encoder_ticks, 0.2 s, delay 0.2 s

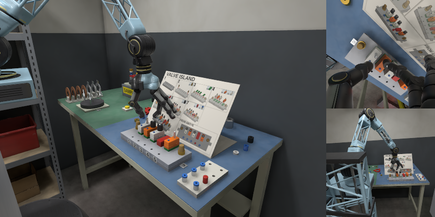R joints 5 38 -34 118 42 32 -24, 556 -316 127, 6 -3 -100, 70 -71 6, 35, tips 0 -30 176, 30 108 169, 0 28 178, -30 108 170. Torso joints 594. Base. Camera 150 -1007 443, 54 77 -35, 82 -57 0
2108,2484,1663,3390,2526,2408,1777,35,0,-30,176,30,108,169,0,28,178,-30,108,170,594,0,0,2048

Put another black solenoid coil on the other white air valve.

1918,2494,1544,3426,2579,2454,2150,35,0,-31,176,30,123,157,0,29,178,-30,124,158,594,0,0,2048
